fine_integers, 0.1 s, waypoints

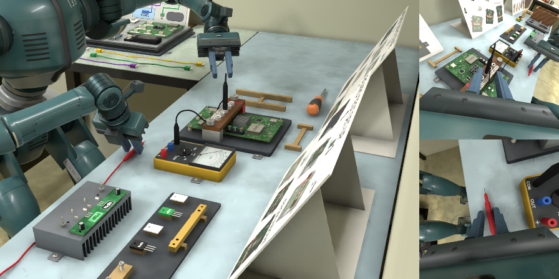R 369 -7 819, -14 48 -87, 96 28 -1, 22. L 425 273 937, 60 -63 -50, -72 -69 0, 28. Base. Camera 1192 -788 1413, -54 71 -46, 80 61 0
36934,-671,81874,-16199,-21441,-4256,2192,42476,27306,93680,22276,-9497,12874,2802,0,0,0

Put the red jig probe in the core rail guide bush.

36842,-361,81183,-16206,-21446,-4262,2192,42519,27282,93680,22275,-9496,12875,2802,-21,-36,3
